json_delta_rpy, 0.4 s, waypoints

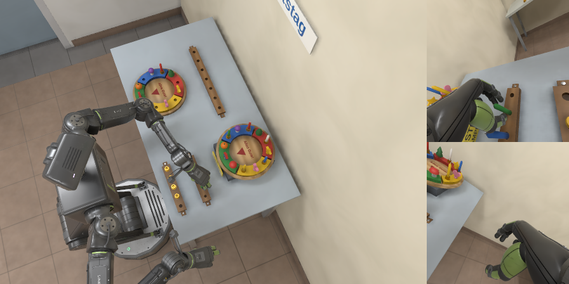R 351 -432 234, 5 -1 -100, 99 -15 5, 60, tips 15 9 125, 24 84 126, 6 84 125, -10 40 66, -21 39 60. L 453 -117 72, 3 -5 -100, -58 81 -6, 24, tips 15 -28 124, 24 -66 126, 6 -66 125, -10 -40 66, -22 -39 59. Base. Camera 347 -509 1712, 14 33 -93, 93 -37 1

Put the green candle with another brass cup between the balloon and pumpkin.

{"right": {"position": {"x": 0.0, "y": 0.0, "z": 0.1}, "rotation": {"roll": -0.1, "pitch": 0.0, "yaw": 0.0}, "grip": 0.63, "thumb": {"thumb_x": 0.0, "thumb_y": 0.1, "thumb_z": 0.0}, "index": {"index_x": 0.0, "index_y": 0.2, "index_z": 0.0}, "middle": {"middle_x": 0.0, "middle_y": 0.7, "middle_z": 0.1}, "ring": {"ring_x": -0.1, "ring_y": 0.2, "ring_z": -0.7}, "little": {"little_x": 0.3, "little_y": -0.1, "little_z": 0.0}}, "left": {"position": {"x": 1.2, "y": 0.5, "z": -0.3}, "rotation": {"roll": 0.1, "pitch": 0.1, "yaw": -0.5}, "grip": 0.11, "thumb": {"thumb_x": 0.0, "thumb_y": -6.5, "thumb_z": 0.0}, "index": {"index_x": 0.1, "index_y": 8.6, "index_z": 0.1}, "middle": {"middle_x": 0.0, "middle_y": 7.2, "middle_z": 0.1}, "ring": {"ring_x": -0.1, "ring_y": 0.2, "ring_z": -0.8}, "little": {"little_x": 0.1, "little_y": 0.1, "little_z": 0.1}}}
